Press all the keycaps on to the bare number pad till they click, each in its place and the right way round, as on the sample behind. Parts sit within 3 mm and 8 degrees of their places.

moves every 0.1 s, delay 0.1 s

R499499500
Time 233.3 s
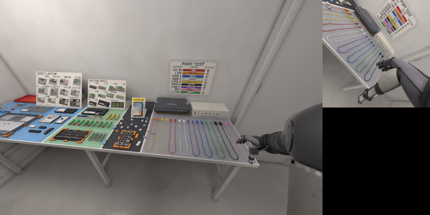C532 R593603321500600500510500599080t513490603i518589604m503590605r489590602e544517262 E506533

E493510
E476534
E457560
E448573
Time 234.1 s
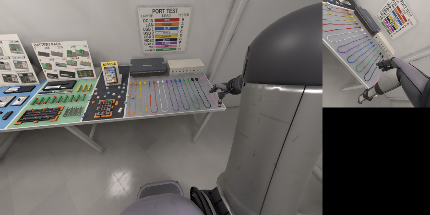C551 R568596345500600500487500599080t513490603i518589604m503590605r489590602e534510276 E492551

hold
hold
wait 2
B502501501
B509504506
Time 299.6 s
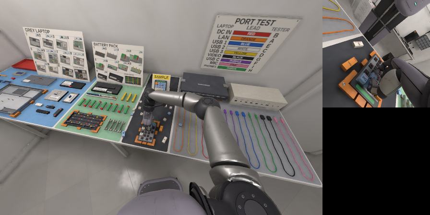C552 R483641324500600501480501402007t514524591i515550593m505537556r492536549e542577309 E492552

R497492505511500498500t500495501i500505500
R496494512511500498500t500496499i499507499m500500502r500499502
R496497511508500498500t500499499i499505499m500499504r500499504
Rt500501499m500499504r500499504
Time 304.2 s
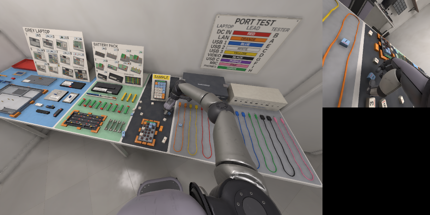C552 R512645352499600500426499433014t514521591i514558592m505537562r492534555e555581306 E492552

R500506499t500503500i501495500
Rt500503500i501494500
Rt500503500
Rt500503500i500494500
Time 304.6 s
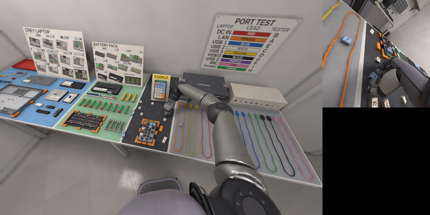C552 R512647352500600500426500433007t515524591i515551592m505537562r492534555e555581306 E492552

Rt500500499i500498499
R499499500t500502498i500497497m500500498r500500498
R499494500m500500497
R498486498500502500500t501504498i501496498r500500497
R493476491500508500500t500503499m500500497
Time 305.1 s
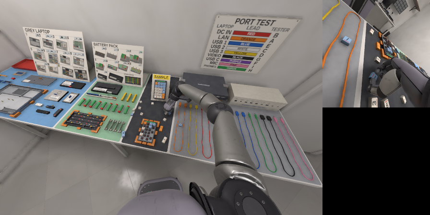C552 R512647352500600500426500433006t515524590i515551592m506537561r492534554e555581306 E492552

R485471483500516500500m500500497r500500498
R473476470501529500500r500500498
R463484458501540500500e545484481
R459492453500544500500
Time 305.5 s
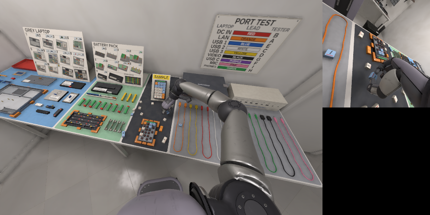C552 R507638347501600501415501448006t515525591i515550592m506537557r492534551e565575303 E492552

R459495454500542501500m500500499r500501499
R461498458500539502500e502457497
R468502465500533502500e487450503
R477507473500526502500e475451506
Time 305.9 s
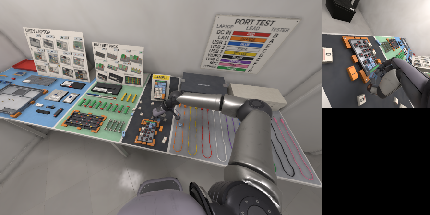C552 R493637332502600501400502498006t515525591i515550592m506537556r492535550e574566299 E492552

R486507482499516502500e478468505
hold
R498501497
hold
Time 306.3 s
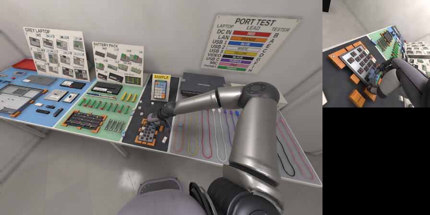C552 R487638325500600501402500522006t515525591i515550592m506537556r492535550e567552300 E492552

hold
hold
hold
R499503499
R499505498500499500500
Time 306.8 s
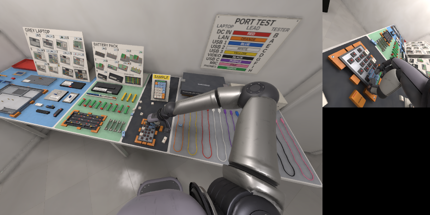C552 R487639324500600500402500522006t515524591i515550592m506537556r492535550e567552300 E492552

R498507498
R498506499500499500500
R499505499
R499503499
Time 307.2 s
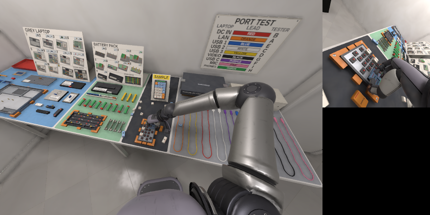C552 R487641324500600500402500521006t515524591i515550592m506537556r492535550e566553301 E492552

hold
hold
Ri500497499
R499499500499500499500t500501500i500499500
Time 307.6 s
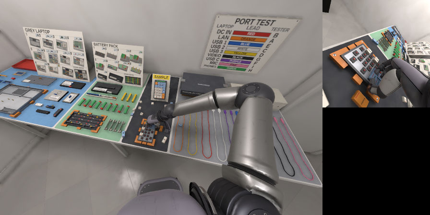C552 R487641324500600500402500521006t515524591i515550592m506537556r492535550e566554301 E492552

R499496500499500496500t500499500i500501500
R500493500498500492500t500498500i500502500
R505492501498500489500t500496501i500504500
R511494502498500488500t500495500i500506500
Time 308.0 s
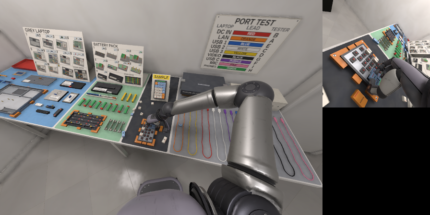C552 R487640324506600498402506521008t515523591i515551592m506537556r492535550e565552302 E492552

R511496502t499498500i499506500m500500503r500499503
R506498501499500496500t500500499m500500505r500499504
Rr500499504
Rt500501499m500500503r500500503
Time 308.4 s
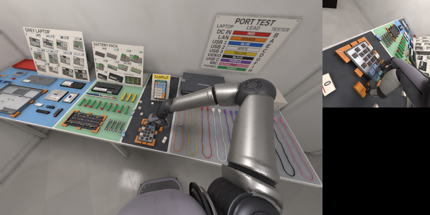C552 R491639325515599497403515521014t514520591i514558592m506536560r492534553e564550301 E492552

Rm500500502
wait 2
R503500497
R505501495500499500500
R505503495
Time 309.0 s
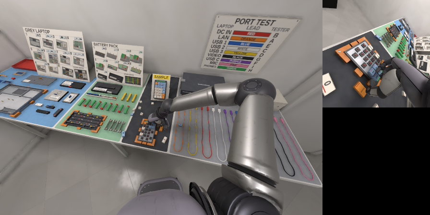C552 R491639325515599497403516521014t514521590i514558592m506536562r492534555e564550301 E492552

R502504497
R500505499
R499505500
R499506499
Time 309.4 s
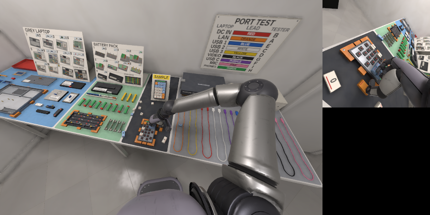C552 R492640324515599497403515520014t514521590i514558592m506536562r492534555e565550301 E492552

R500508499
R501510499500500499500
R501512499
R502512499i499503503
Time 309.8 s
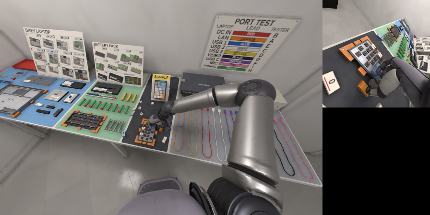C552 R492641324514599497403514520013t514521590i515556589m506536562r492534555e564551302 E492552

Ri499504504
Ri499506505
Ri498507506
hold
R503509498i498509507
R503500498499500499500i498510507e505502498
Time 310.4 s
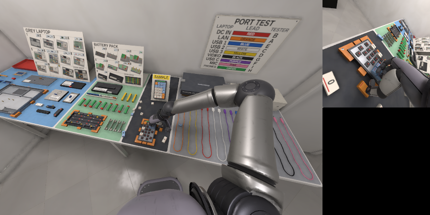C552 R491642325513599498403513520012t514521590i515555588m506536562r492534555e564551302 E492552

R503492498500500502500i498510507
R502486499502500508500i498510506
R502483501503501512500
R506486507502505510500i500498499
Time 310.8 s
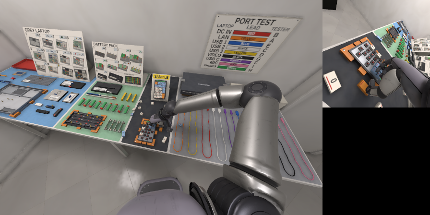C552 R492639324509600498403509520016t514521590i513563595m506536562r492534555e568551299 E492552

R512494516501511505500i501494496
R522506531500520501500i501494496e505496496
R529514542500528500500e498496500
R527517538501526500500
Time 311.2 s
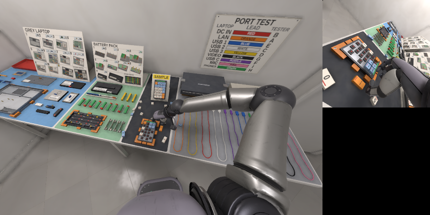C552 R496637329500600500405500533015t514521590i514560592m506536562r492534555e574551296 E492552

R519516527501518500500
R510514514501509500500i500499500
R504512506500504500500
R501508501
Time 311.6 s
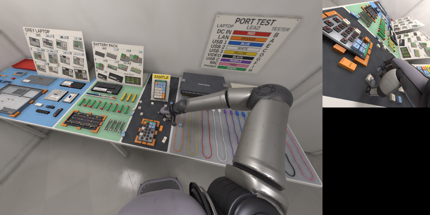C552 R504643340500600500417500555014t514521590i514559592m506536562r492534555e573552297 E492552

hold
hold
hold
R499503499t500504500i500496500
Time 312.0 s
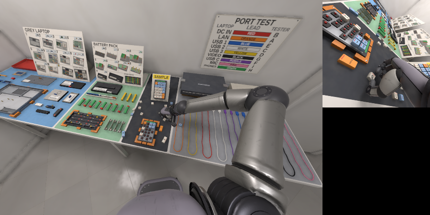C552 R505645341500600500417500556014t514521590i514558592m506536562r492534555e572553298 E492552

R499505498i501495500
R499505498i501495500
R499503499t501503500i501495500
Rt500502500i500495500
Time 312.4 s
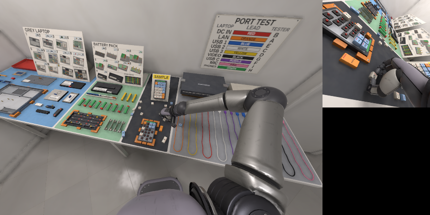C552 R505647340500600500417500556007t514524590i515553592m506536562r492534555e573555298 E492552

Rt500502500i500495500
R499500499t500499499i500498498
R499499499t500501499i500497498m500500498r500500498
R499494499m500500497
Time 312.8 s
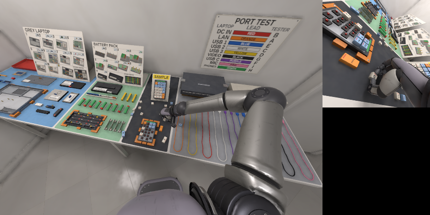C552 R505647341500600500417500556007t514524590i515551592m506536562r492534555e573555298 E492552

R498486499500499499500t501504499i501497499r500500497
R496477497501494499500m500500497
R492472494501487499500m500500497r500500498e507491493
R486476488500476500500r500501498e518516493
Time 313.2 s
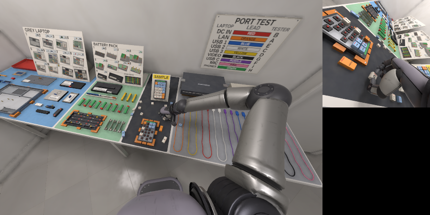C552 R504641340501600501415500553006t515525591i516551592m506537558r492534552e572551297 E492552

R481484483499465500500e518534497
R476491479499453500500
R471496476500445500500
R467498473500440501500
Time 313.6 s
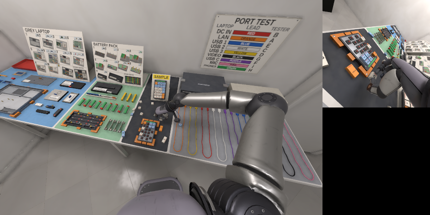C552 R497636334502600500400502509006t515525591i516551592m506536557r492535550e576559297 E492552

R466499472499438501500
R467499472499438501500e451518523
R467500472500438500500
R470500474500443500500
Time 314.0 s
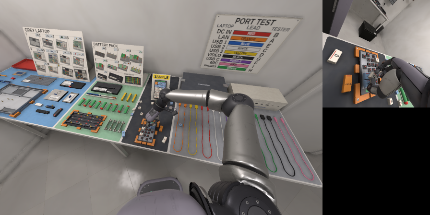C552 R485636324501600500422501437006t515525591i516550592m506536557r492535550e563567304 E492552

R473500477500450500500e446508511
R480503483500462500500e458508506
R487508488500475500500e470508503
R493508493500487500500e484507501
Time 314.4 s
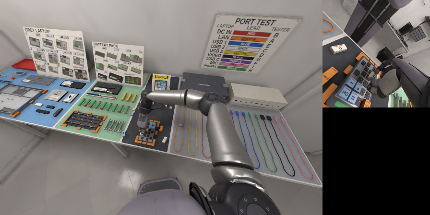C552 R477637317500600500470500405006t515525591i516550592m506536557r492535550e545571309 E492552

hold
hold
hold
hold
R500502500500499500500
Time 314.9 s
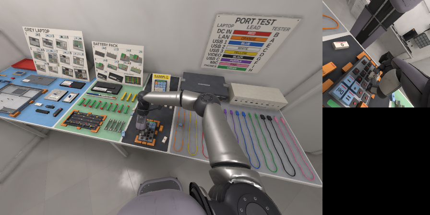C552 R475638316500600500477500403006t515525591i516551592m506536557r492535550e541572309 E492552

R500505500500498500500
R500507499
R499506499
R499505499500499500500
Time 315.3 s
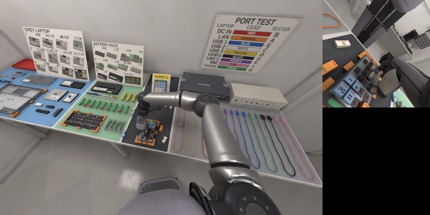C552 R475640316500600500479500402006t515525591i516551592m506536557r492535550e540573309 E492552

R500504499
hold
hold
hold
